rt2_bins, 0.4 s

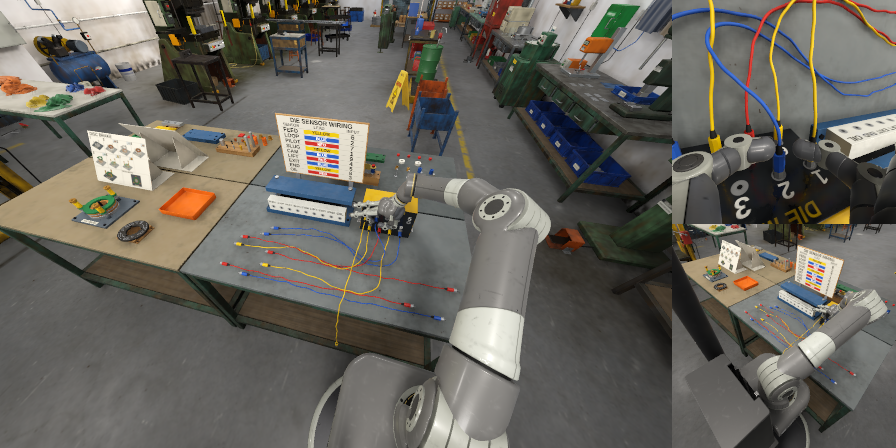R 732 204 122, 3 41 -91, -3 91 41, 18, tips 0 -22 157, 30 124 157, 0 19 160, -30 125 157. Base. Camera 16 179 890, 64 19 -74, 29 -96 0

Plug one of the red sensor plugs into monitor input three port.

0 94 115 146 105 134 113 225 128 128 128 128 128 128 128 128 128 128 128 128 128 128 128
